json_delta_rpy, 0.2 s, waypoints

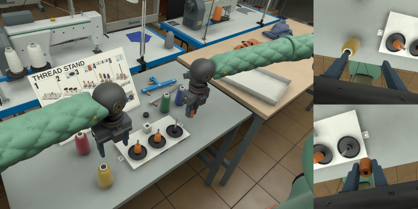R 570 -233 132, 0 0 -100, 1 -100 0, 26. L 560 130 170, 0 0 -100, 0 -100 0, 72. Base. Camera 164 304 745, 57 -48 -67, -59 -80 8

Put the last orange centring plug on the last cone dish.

{"right": {"position": {"x": 15.6, "y": 37.9, "z": 8.6}, "rotation": {"roll": 0.2, "pitch": 0.0, "yaw": 0.0}, "grip": 0.21}, "left": {"position": {"x": -9.1, "y": 36.7, "z": -8.6}, "rotation": {"roll": 0.2, "pitch": 0.1, "yaw": 0.1}}, "base": {"forward": 0.0, "left": -0.1, "turn_left": 0.0}}
